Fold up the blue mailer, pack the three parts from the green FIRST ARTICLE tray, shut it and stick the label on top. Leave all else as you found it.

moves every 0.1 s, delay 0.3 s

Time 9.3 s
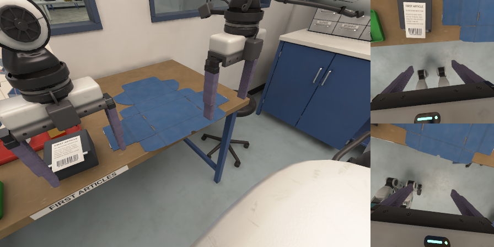C540 R526564341500600500575500566128e596509316 L448577306500600500575500566128e409521243 E458540

hold
B500500497
B499500491
B497500482
B496500472
R501500500 B495500462
R501500500 L501500501 B494500454
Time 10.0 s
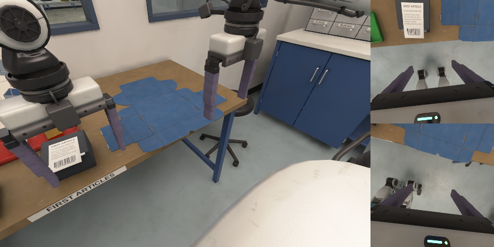C540 R526564341500600500575500566128e596509316 L448577306500600500575500566128e409521242 E458540

B493500448
B492501441
R501500500 B491501435
B490501430
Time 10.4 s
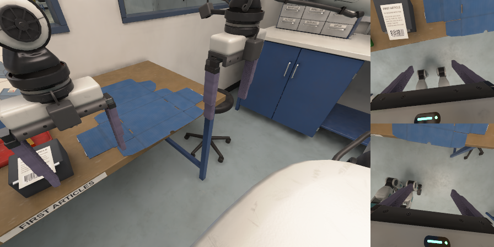C540 R526564341500600500575500566128e594510318 L448577306500600500575500566128e408521241 E458540

L501500500 B490500426
B490501423
B489501421
B489501421
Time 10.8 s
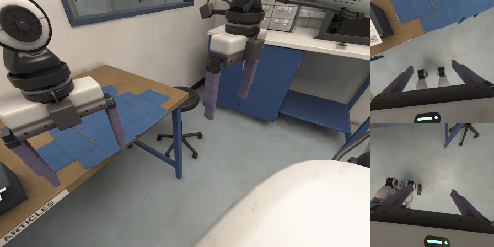C540 R527564341500600500575500566128e597510316 L449577306500600500575500566128e409521243 E458540

B489501421
B490501423
B490500425
B491500429
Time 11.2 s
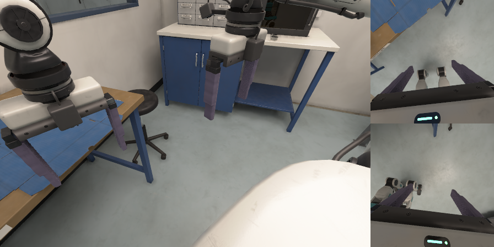C541 R527564341500600500575500566128e593510319 L449577306500600500575500566128e408521240 E458540

B491501434
B492501440
B493500447
B494500454
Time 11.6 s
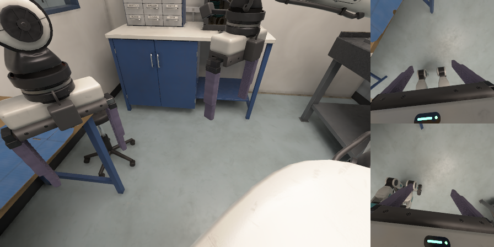C541 R527564341499600500575500566128e597510316 L449577306500600500575500566128e409521243 E458540

L499500500 B495500462
R499500499 B496500470
R499500500 B497500480
R499500500 B498500489
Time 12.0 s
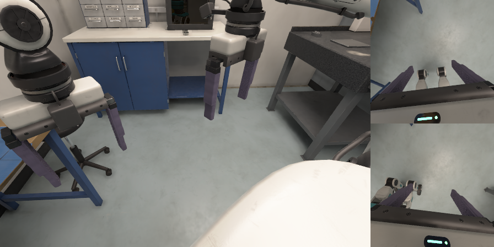C540 R527564341499600500575500566128e597510316 L448577306500600500575500566128e409521243 E458540

R498500500 L499500500 B501500497
R499500500 B509500500
B520500500
B530500500
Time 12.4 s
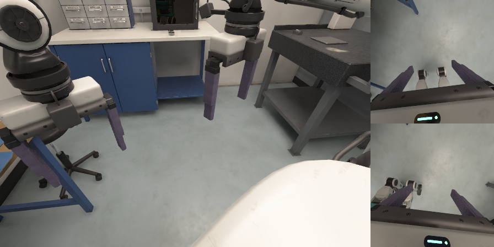C540 R526564341500600500575500566128e596509316 L448577306500600500575500566128e409521243 E458540

B539500500
B548500500
B555500500
B560500500
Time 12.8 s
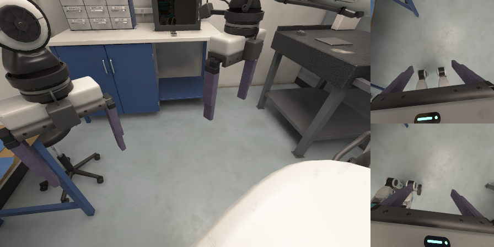C540 R526564341500600501575500566128e596509316 L448577306500600500575500566128e409521243 E458540

B563500500
B565500500
B565500500
B563500501
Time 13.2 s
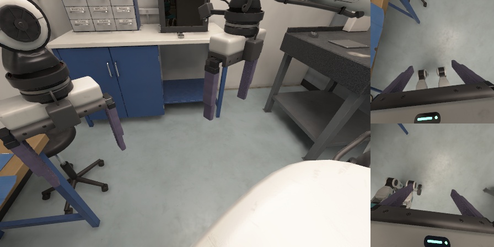C540 R526564341500600500575500566128e599509313 L448577306500600500575500566128e411521240 E458540

B559500501
B554500500
B548500500
B540500500
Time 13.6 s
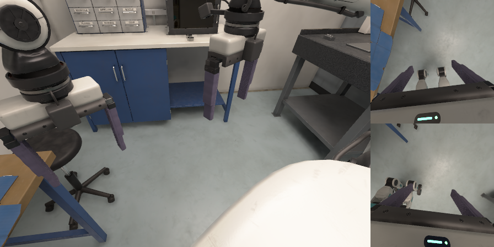C541 R526564341500600500575500566128e598509314 L448577306500600500575500566128e411521240 E458540

B531500500
B521500500
B510500500
B502500503
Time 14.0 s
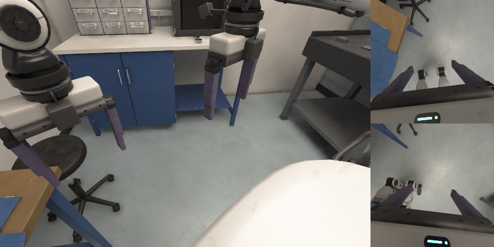C541 R526564341500600500575500566128e596509316 L448577306500600500575500566128e409521242 E458540

B500500511
B501500521
R498500501 B503500531
L499500499 B504500541
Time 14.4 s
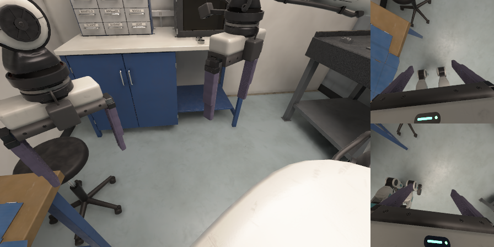C540 R526564341500600500575500566128e596509316 L448577306500600500575500566128e409521243 E458540

L499500499 B505500550
B505500558
R499500500 B506501564
B506501570
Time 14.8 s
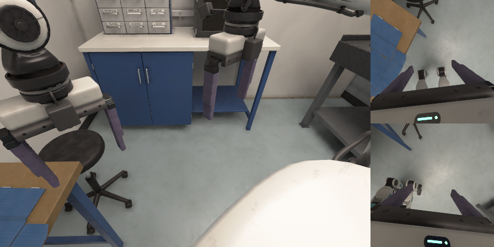C540 R526564341500600500575500566128e596509316 L448577306500600500575500566128e409521242 E458540

L499500499 B506500574
B506500576
R500500500 B506500577
B506501577
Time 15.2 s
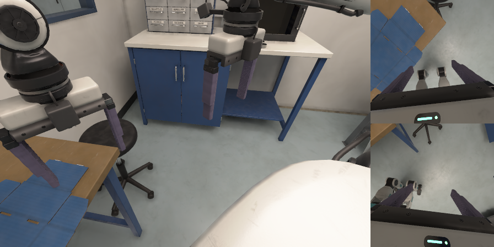C540 R526564341500600500575500566128e596509316 L448577305500600500575500566128e409521242 E458540

L500500500 B506501576
B506501572
B505500568
B505500562
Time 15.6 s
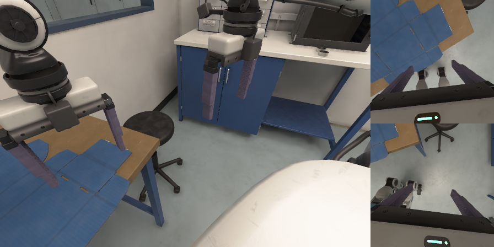C540 R526564341500600500575500566128e596508316 L448577305500600500575500566128e409521242 E458540

B504500555
B504500546
R501500500 L501500500 B503500538
B502500528
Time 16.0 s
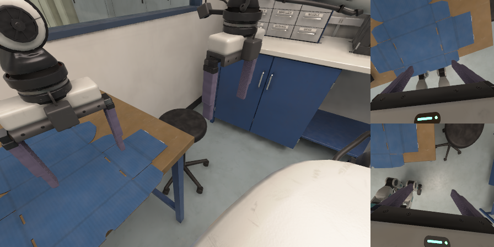C540 R526564341500600500575500566128e596508316 L448577305500600500575500566128e409521242 E458540

B501500518
R502500499 L501500501
L501500501
hold
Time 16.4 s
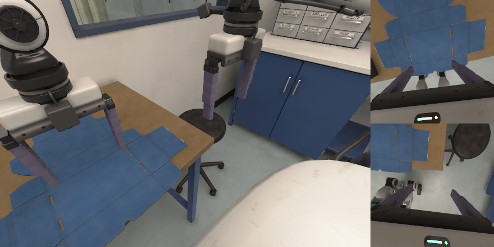C540 R526564341500600500575500566128e596509316 L448577305500600500575500566128e409521242 E458540

hold
hold
R500502500 L500502500
R500508500e500508500 L500508500e500508500
R500516500e500516500 L500516500e500517500
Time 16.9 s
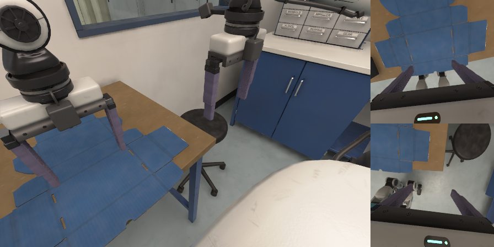C540 R526564341500600500575500566128e596509316 L448577306500600500575500566128e409521243 E458540

R500522500e500521500 L500522500e500522500
R500525500e501523501 L500525500e499523500
R500523500e500522501 L500523500e499521500
R500520500e500519500 L500520500e500519500
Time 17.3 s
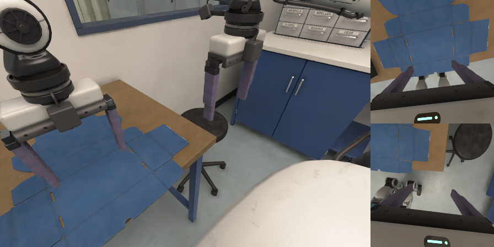C540 R526565341500600500575500566128e596510316 L448578306500600500575500566128e409521243 E458540

R500517500e500518499 L500518500e500518500
R500513500e499516499 L500513500e501516500
hold
hold
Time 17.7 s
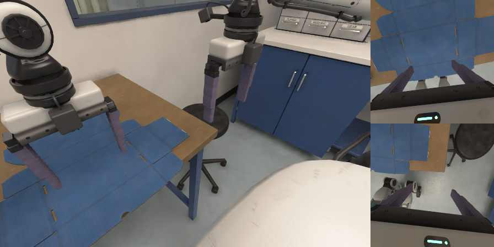C540 R526566341500600500575500566128e597511316 L448579306500600500575500566128e409523243 E458540

hold
hold
hold
E503501
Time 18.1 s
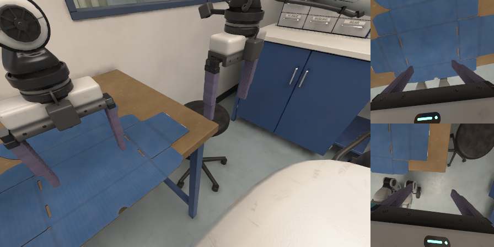C540 R526564341500600500575500566128e596509316 L448577306500600500575500566128e409521243 E458540

E521503
E552508
E584513
E605517
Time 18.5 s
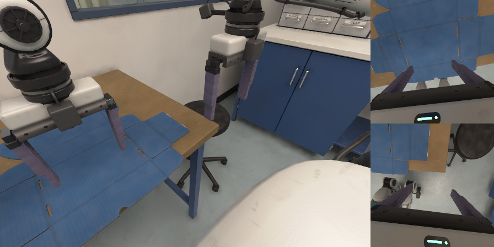C541 R532564339500600500578500562128e600509311 L452577308500600500578500562128e410521247 E461541

E607517
E589514
E556509
hold
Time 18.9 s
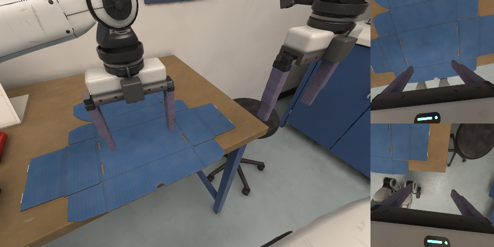C544 R571563320500600500596500529128e624508268 L485576320500600500596500529128e423520279 E483544

hold
hold
hold
hold
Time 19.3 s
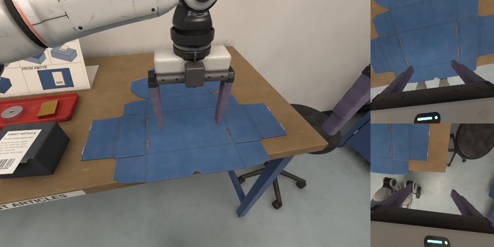C546 R587562305500600500599500510128e629507244 L503575321500600500599500510128e434519293 E494546

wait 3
R501501500500501500500
R503501499500502501500
R504502498500503502500e503506494
R504503499501504503500e503506493
R504504499501504503500e504508493 L500500500
R505505498500504503500e505510493
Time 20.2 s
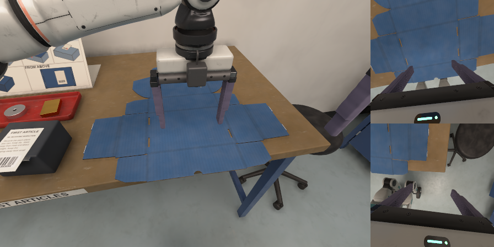C546 R588563304498600500600502507128e630509242 L503575321500600500600500510128e434519293 E494546

R504507498500505504500e505511493
R503508498500505505500e505513493
R502509498500505505500e505515494
R500510498500505506500e505518495
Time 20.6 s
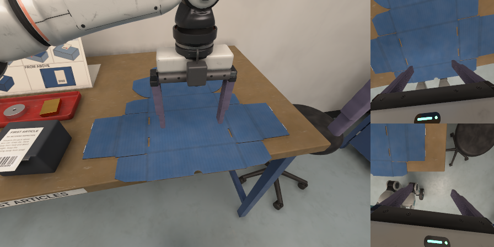C546 R590565303493600502600507500128e632513239 L503575321500600500600500510128e434519293 E494546

R497510499499505507500e505519497
R494511500499504507500
R491512501499503507500e504521500
R488513502499502507500e503521503
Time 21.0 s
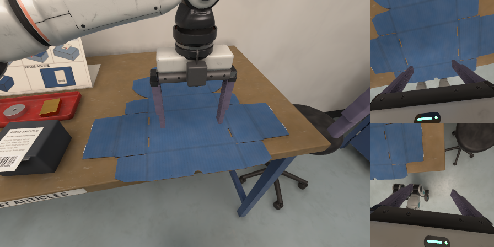C546 R590569303485599502599516494128e635522237 L503575321500600500600500510128e434519293 E494546

R485512503499501506500e502522508
R481511505499500506500e501521512
R478510505499499506500
R477509505499498505500e498517517
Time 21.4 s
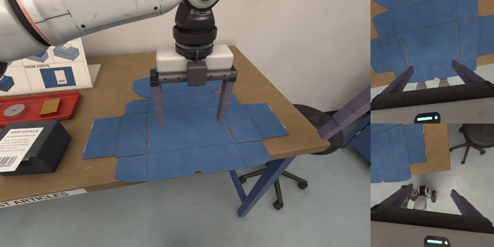C546 R584575304473596502596527489128e636531239 L503575321500600500600500510128e434519293 E494546

R475507506499497504500e496515519 Le500498499
R473505506499496503500e496510522
R471503506499495502500e494507526
R473502505500494501500e493503524
